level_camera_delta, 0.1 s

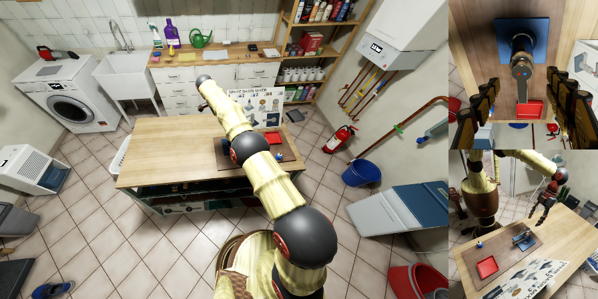R 10 644 644, 35 94 5, -17 1 99, 66. Camera 1738, 0 82 58, 100 0 0

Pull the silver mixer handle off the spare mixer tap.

R502505500501501501500
